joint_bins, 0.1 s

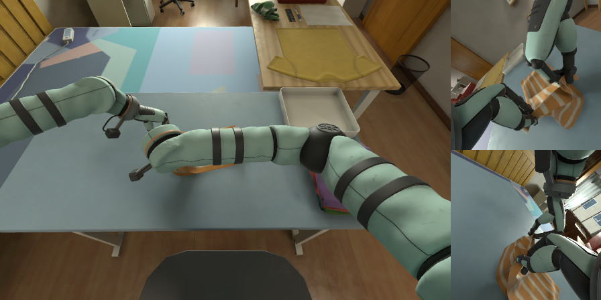R joints 74 7 -73 92 60 -101 106, 418 156 888, 0 0 -100, 93 37 0, 0, tips 22 44 102, 14 47 104, 4 33 100. L joints 60 65 -63 97 110 -54 -16, 505 195 888, 0 0 -100, -41 91 0, 0, tips 13 -28 106, 18 -39 105, 4 -41 106. Torso joints 258. Base. Head 0 50. Camera 126 2 1372, 55 0 -83, 0 -100 0

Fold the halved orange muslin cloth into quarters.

126 128 126 128 125 129 128 0 128 128 128 128 128 128 128 128 128 126 127 128 128 126 129 126 0 128 128 128 128 128 128 128 128 128 128 128 128 128 128 128
